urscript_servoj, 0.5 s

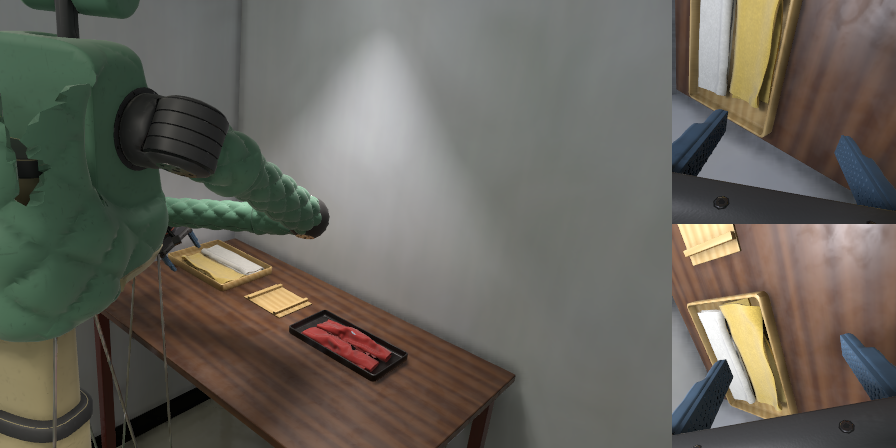R joints 59 11 -98 101 28 -97 25, 637 141 160, 49 -19 -85, -80 30 -53, 98. L joints 6 -5 15 110 11 -87 55, 724 303 160, 50 -18 -85, -79 31 -53, 98. Torso joints 935. Base. Camera -816 -844 957, 89 30 -35, 35 -93 9
servoj([1.0306, 0.2004, -1.7156, 1.7608, 0.4895, -1.6849, 0.4287]) # right
rq_move(28) # right
servoj([0.1030, -0.0926, 0.2615, 1.9167, 0.1985, -1.5228, 0.9622]) # left
rq_move(29) # left
set_torso([0.935])
set_base([0.000, 0.000, 0.0000])

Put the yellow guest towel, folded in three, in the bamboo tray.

servoj([0.9780, 0.2037, -1.6888, 1.8896, 0.5445, -1.7691, 0.4954]) # right
rq_move(1) # right
servoj([0.0615, -0.0769, 0.2525, 2.0135, 0.1630, -1.6687, 0.9772]) # left
rq_move(0) # left
set_base([0.000, 0.000, -0.0001])
